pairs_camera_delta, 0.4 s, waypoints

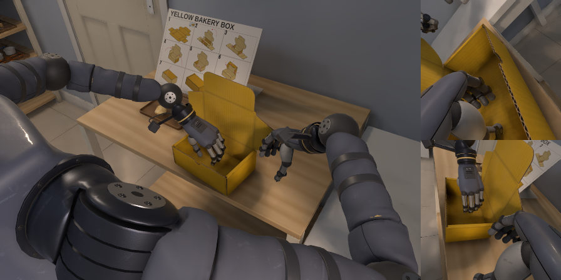R 151 60 806, -26 74 62, -28 -67 69, 67, tips 14 6 124, 21 88 126, 4 88 125, -12 88 121, -27 90 109. L -13 54 1004, 13 68 72, -81 -34 47, 38, tips 12 -21 124, 21 -75 125, 4 -74 125, -12 -75 121, -27 -78 109. Base. Camera 1500, -5 -75 -66

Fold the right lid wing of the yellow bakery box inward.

R: position x=+38 y=-16 z=+3 rotation rx=-3.3 ry=+3.5 rz=+15.7 grip=+1 thumb thumb_x=+0 thumb_y=+1 thumb_z=+0 index index_x=+0 index_y=+1 index_z=+0 middle middle_x=+0 middle_y=+0 middle_z=+0 ring ring_x=+0 ring_y=+0 ring_z=+0 little little_x=+0 little_y=+0 little_z=+0 | L: position x=-3 y=+9 z=+8 rotation rx=+0.1 ry=-0.6 rz=+0.6 grip=+2 thumb thumb_x=+3 thumb_y=+1 thumb_z=+1 index index_x=+1 index_y=+0 index_z=+1 middle middle_x=+0 middle_y=+0 middle_z=+0 ring ring_x=+0 ring_y=+0 ring_z=+0 little little_x=+0 little_y=+0 little_z=+0
